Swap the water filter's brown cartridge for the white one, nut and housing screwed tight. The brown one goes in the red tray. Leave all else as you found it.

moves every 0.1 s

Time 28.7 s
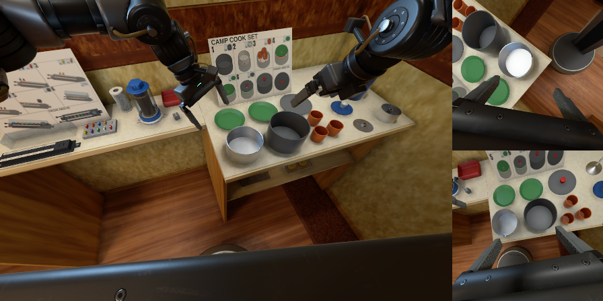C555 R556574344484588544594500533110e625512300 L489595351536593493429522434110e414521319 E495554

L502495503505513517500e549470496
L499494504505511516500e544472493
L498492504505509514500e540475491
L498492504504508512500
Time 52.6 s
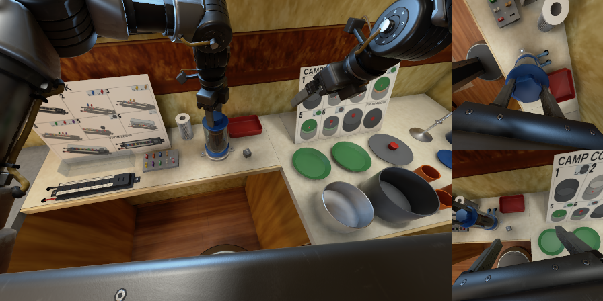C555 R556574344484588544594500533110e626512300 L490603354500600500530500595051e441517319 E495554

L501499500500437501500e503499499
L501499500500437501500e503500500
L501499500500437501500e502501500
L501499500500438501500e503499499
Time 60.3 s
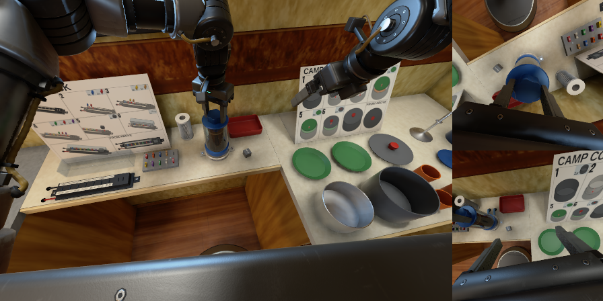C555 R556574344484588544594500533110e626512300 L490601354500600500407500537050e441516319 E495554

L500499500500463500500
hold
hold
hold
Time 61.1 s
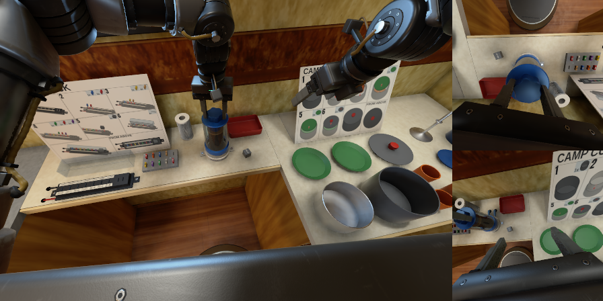C555 R554575344484589544596503528084e623510301 L489599354500600500400500507050e441516318 E495554

R470511504490530512471e466480517 L499458499500506500500e505470486
R466512505489537514500e461487523 L500447500501508500500e508459479
R464513505488541515500e460494526 L500444499501510500500e511458475
R466513504488543515500 L496443497501509500500e507461475
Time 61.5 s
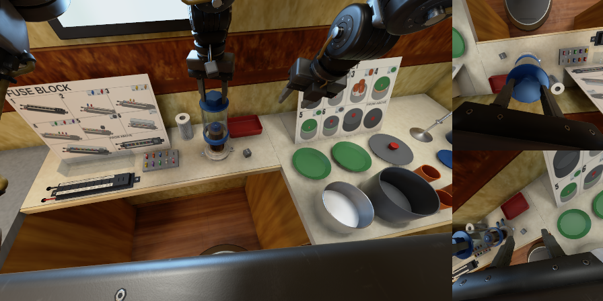C555 R542580346487592537596521482055e610504308 L490581354500600500401500517050e444502311 E495554

R468513504487544514500 L489447493500508500500e499463474
R469512504488544513500e462495517 L473463484500506500500e476466477
R469512504488545512500e462494514 L457481476500505500500e453474482
R469510503489545511500 L447495470500505500500e437484487
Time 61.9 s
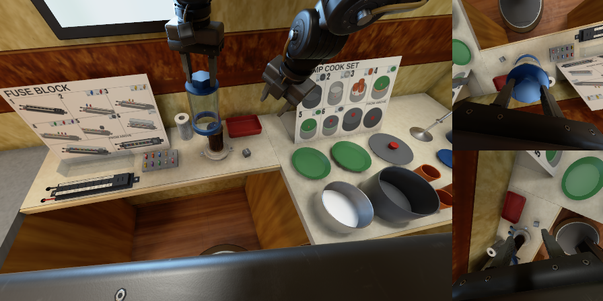C555 R530585348490595528564528428055e594503316 L480566349500600501403499526050e435489303 E495554

R469511503489545510500 L444500469500505500500e436490486
R470511504490546509500 L445502469499506500500e438494484
R472512504490546508500 L447502469499506500500e441496480
R472511504491546507500e463508512 L448502468499506500500e443498477
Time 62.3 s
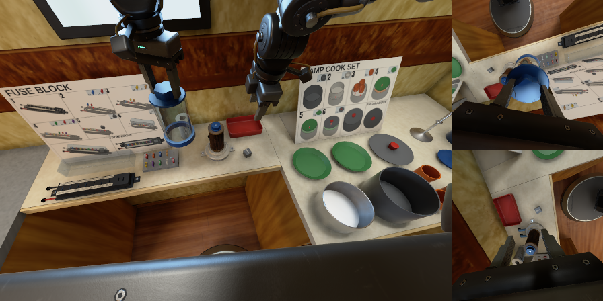C555 R520589349492597521515522404055e581505322 L462566338500600501405500532050e411486296 E495554

R471511503491546505500e462504508 L447502468500505500500e445500474
R469511503491547504500e461505508 L449501470500505500500e450501474
R468511504491547504500e462512509 L454501474500504500500e458503475
R468512505492546503500e460510506 L467501481e470503481
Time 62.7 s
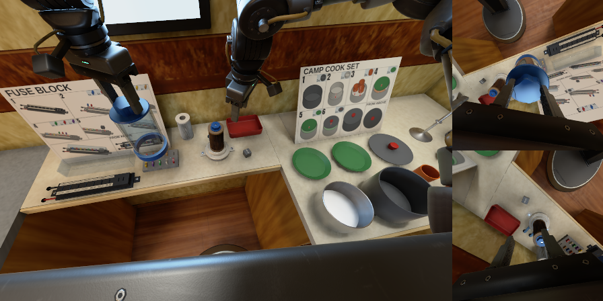C555 R507594351496599511448507415055e567508326 L440567326501600501408500540050e391487287 E495554

R468514505493546502500e457511504 L480501488499501501500e481503487
R467513505494544500500e455513503 L492499494e492500494
R468513505494541500500e457519503 L497499498e498500498
R473510504496531500500 Le500499499
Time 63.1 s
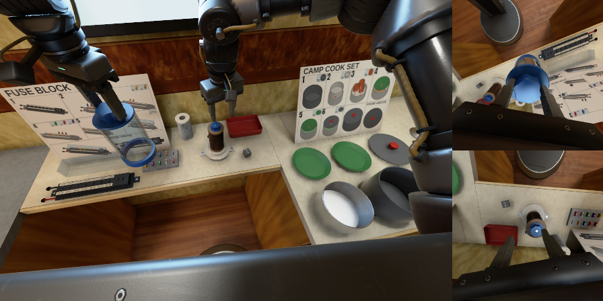C555 R494599353499600503409501459055e549514327 L434568322500600500409500541050e386488283 E495554

R481507503497520500500 L500500500
R490503501499509500500
hold
hold
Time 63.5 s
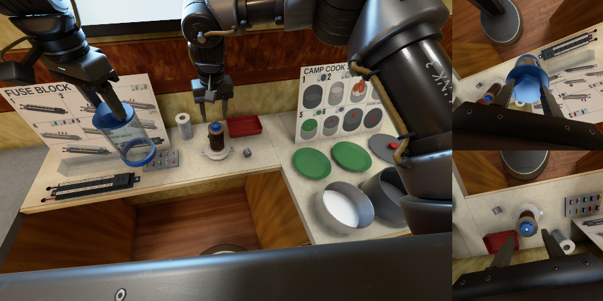C555 R489601354500600500403500476055e543517327 L435568322500600500409500540050e386487283 E495554

R501499500500500500500
hold
R500500500
hold
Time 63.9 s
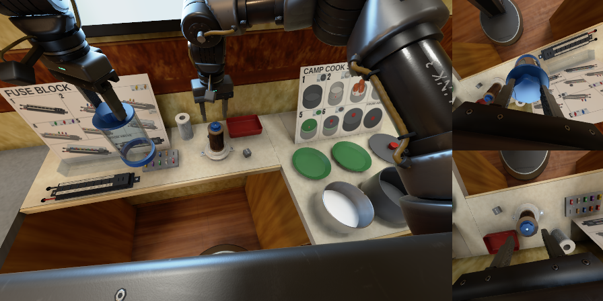C555 R489601354500600500403500476055e543517327 L435568322500600500409500540050e386487283 E495554

R501503499
R501507500500499500500
R501514500500498500492
R501522500
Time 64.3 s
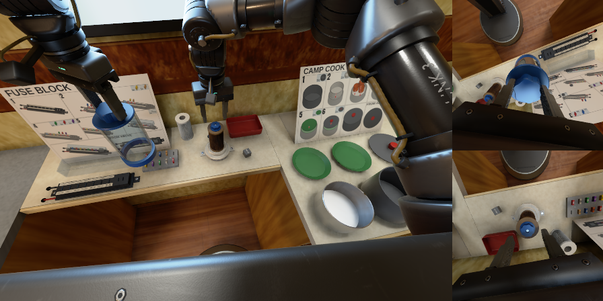C555 R489603354500600500403500475055e543518328 L434568322500600500409500540050e386487283 E495554

R501524500500498500500
R500521500
R500512500
hold
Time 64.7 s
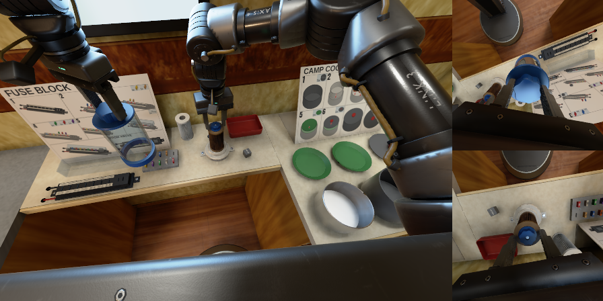C555 R489611354500600500404500473047e543524329 L435568322500600500409500540050e386487283 E495554

R501501499
hold
R500500500500500500469
hold
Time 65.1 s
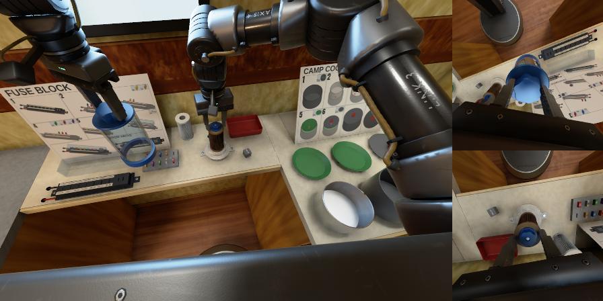C555 R489611354500600500404500473045e543524329 L435568322500600500409500540050e386487283 E495554

hold
hold
hold
hold
R501500500501493500500
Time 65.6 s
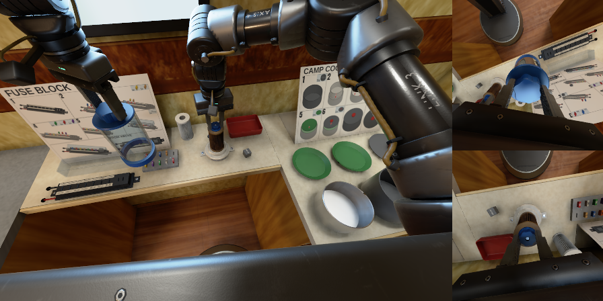C555 R489611354500600500404500473031e543524329 L435568322500600500409500540050e386487283 E495554

R501500500501480500500
R500500500500464500500e498490496
R500500500500452500500
R501500500500445500500
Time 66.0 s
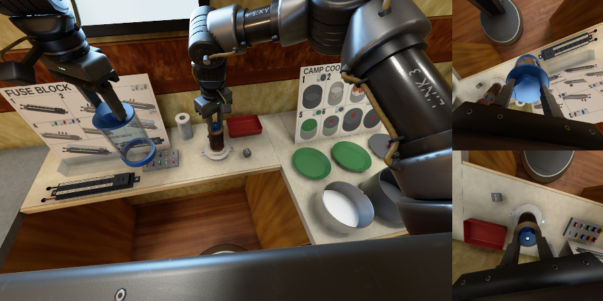C555 R489611354500600500428500430031e542521328 L435568322500600500409500540050e386487283 E495554

R501500500500442500500
R501500500500441500500e494485493
R501500500500441500500
R501500500500441500500
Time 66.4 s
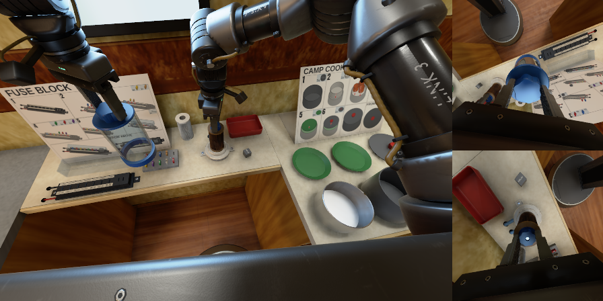C555 R489612354500600500499500400031e540516326 L435568322500600500409500540050e386487283 E495554

R501500500500441500500
R501499500500441500500e496493496
R501499500500441500500e498498499
R501499501500441500500e499500500
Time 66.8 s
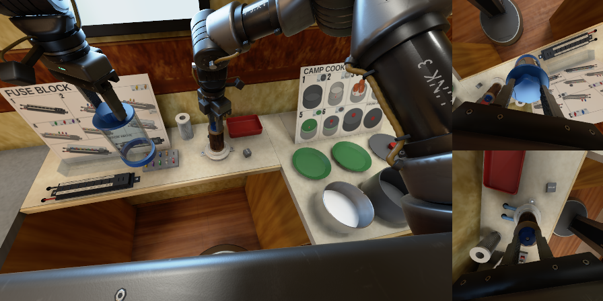C555 R489611354500600500570500429031e539513324 L435568322500600500409500540050e386488283 E495554

R501499501500441500500e500500500
R501499501500441500500e499501500
R501499501500441500500e499500500
R501499501501441500500e499498499
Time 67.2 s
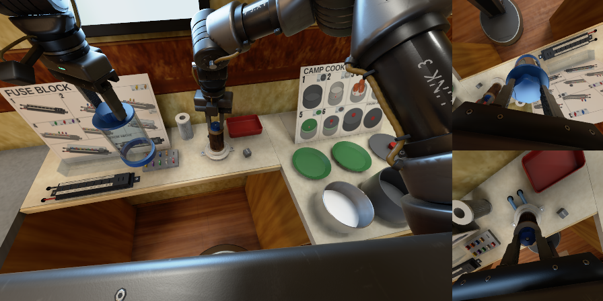C555 R489611354500600500600500500031e539513324 L435568322500600500409500540050e386488283 E495554

R500499501501441500500e499500500
R500499501501441500500e499500500
R500499501501441500500e499500500
R500499501501442500500e500500500
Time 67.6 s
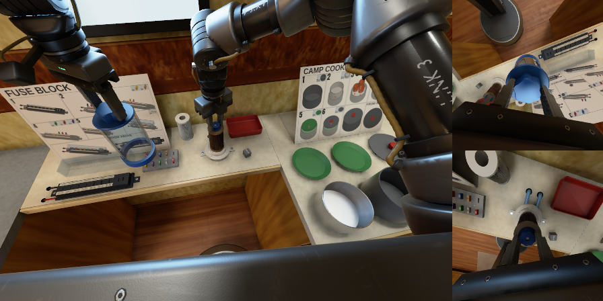C555 R489611354500600500571500571031e539513324 L435568322500600500409500540050e386487283 E495554

R500499501501442500500e500500500
R500499501501441500500e500499500
R500499501501441500500e500500500
R500499501501441500500e500499499
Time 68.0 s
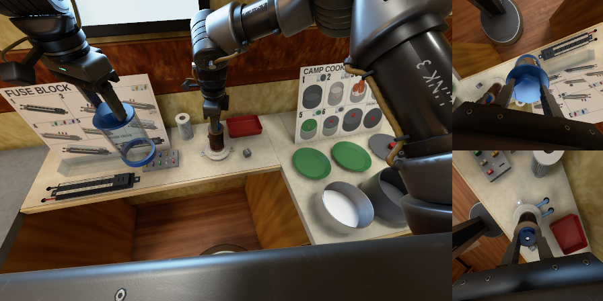C555 R489611354500600500500500600031e539513324 L435568322500600500409500540050e386487283 E495554

R500499500501440500500e499498499
R500499500501441500500e500498499
R500499500501441500500e501499500
R500499500500441500500e500499499
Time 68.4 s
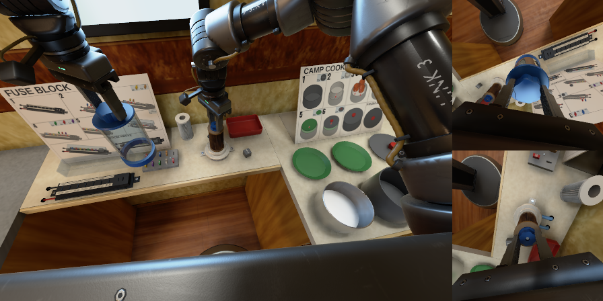C555 R489611354500600500429500570031e539513324 L435568322500600500409500540050e386488283 E495554

R500499500500441500500
R500499500500453501500
R500499500500474501500
hold
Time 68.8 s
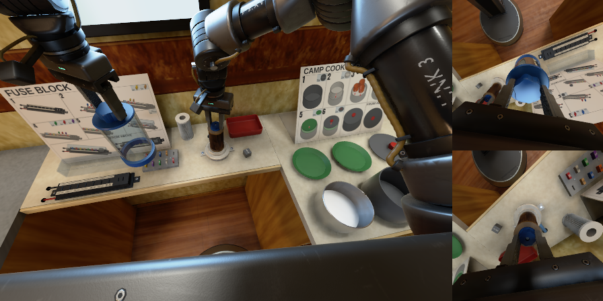C555 R489611354500600500403500525031e537511323 L435568322500600500409500540050e386487283 E495554

hold
hold
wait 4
R500498500500500500512
hold
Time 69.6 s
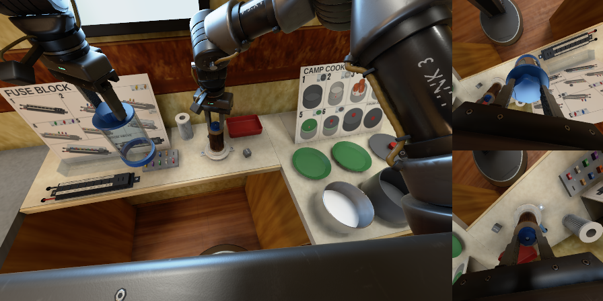C555 R489611354501600500403500525040e537511322 L435568322500600500409500540050e386487283 E495554

hold
R501500499
R501501499500512501500
R500501500500535501500
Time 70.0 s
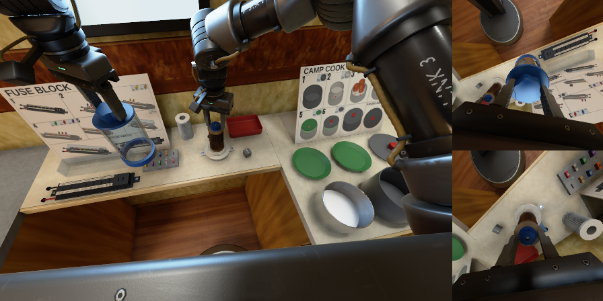C555 R489611354500600500406500535043e538511323 L435568322500600500409500540050e386487283 E495554

R500500500500553500500
R500500500500561500500
R500500499500562500500
R500500499500563500500
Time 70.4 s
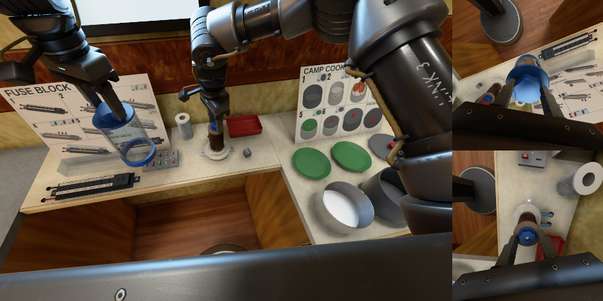C555 R489611354500600500460500592043e541516326 L435568322500600500409500540050e386487283 E495554

R500500499500563500500
R501500500500563500500
R501500500500562500500
R500500500500563500500e502510504
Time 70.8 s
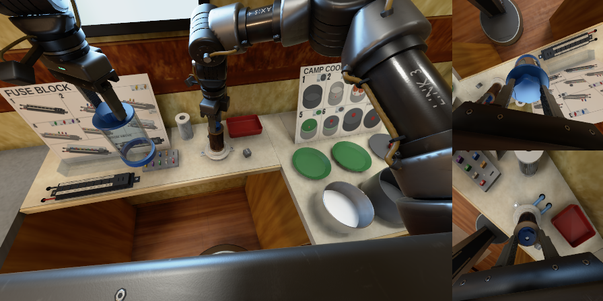C555 R489611354500600500541500591043e543522329 L435568322500600500409500540050e386487283 E495554

R500500499500563500500e500505502
R500500499500562500500e499499500
R500500499500562500500e499500500
R500499500500562500500e499498499
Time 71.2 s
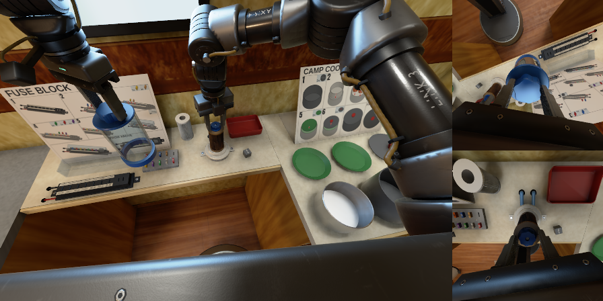C555 R489611354500600500595500530043e543523329 L435568322500600500409500540050e386487283 E495554

R500500500500563500500e499501500
R500500500500562500500e499500500
R500500499500562500500e499500500
R500500499500563500500e500501500
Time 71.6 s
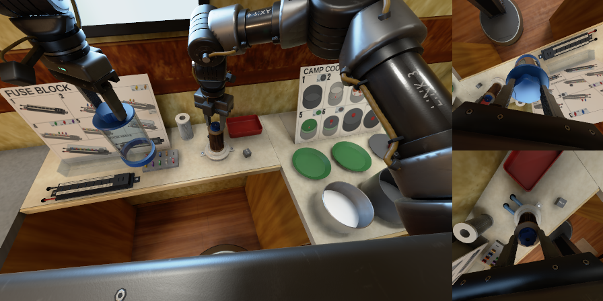C555 R489611354500600500591500459043e543523329 L435568322500600500409500540050e386488283 E495554

R500500499500562500500e500500500
R500500500500563500500e500500500
R500499500500563500500e500500500
R500500500500563500500e500499499
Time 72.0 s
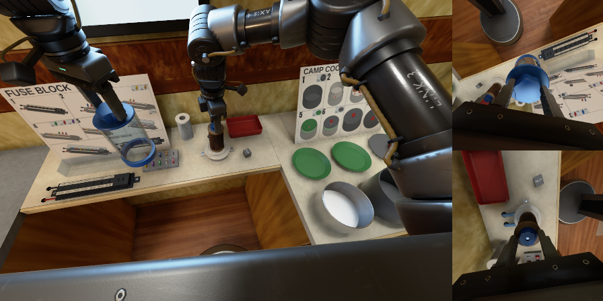C555 R489611354500600500521500402043e543523329 L435568322500600500409500540050e386487283 E495554

R500500500500550500500
R501500500500527500500
hold
hold
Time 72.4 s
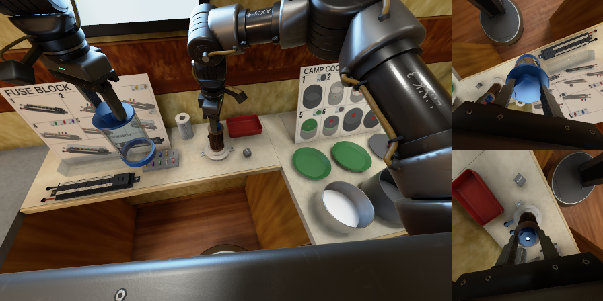C555 R489611354500600500486500401043e543523329 L435568322500600500409500540050e386487283 E495554

R500500499500500500474
hold
hold
hold
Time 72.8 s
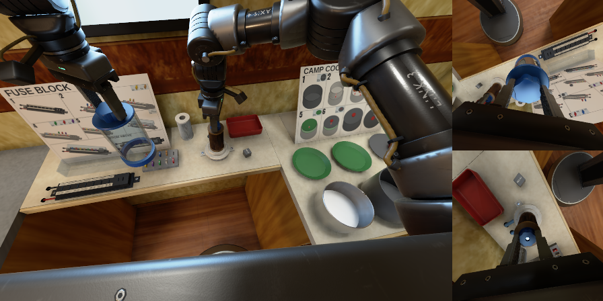C555 R489611354500600500486500401030e543523329 L435568322500600500409500540050e386487283 E495554

hold
hold
R500499500500487500500e499494498
R500499500500465500500
R500499500500447500500
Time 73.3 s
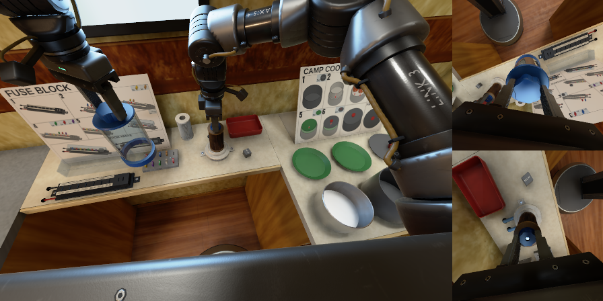C555 R489611354500600500514500401030e543522329 L435568322500600500409500540050e386488283 E495554

R500499500500439500500e495484493
R500499500500437500500
R500499500500437500500
R500499500500438500500
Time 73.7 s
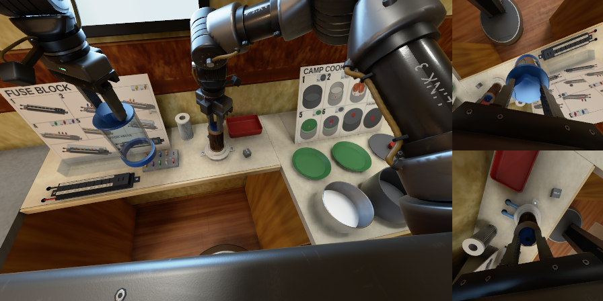C555 R489611354500600500583500444030e541516326 L435568322500600500409500540050e386488283 E495554

R500499500500438500500
R500499500500438499500
R500499500500437499500e498496497
R500499500500438500500e500500500
